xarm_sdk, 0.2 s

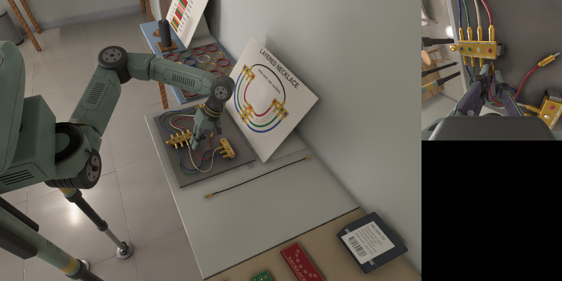R 595 106 845, -44 -1 -90, 90 3 -44, 7. Base. Camera 441 -496 1593, 21 61 -77, 94 -35 -2
arm.set_servo_cartesian([595.4, 106.4, 845.1, -153.9, -0.1, 91.8])
arm.set_gripper_position(52)
base.move(0.0, 0.0, 0.0)

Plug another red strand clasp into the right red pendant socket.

arm.set_servo_cartesian([595.4, 108.6, 845.1, -153.9, -0.1, 91.8])
arm.set_gripper_position(0)
base.move(0.0, -0.1, 0.0)
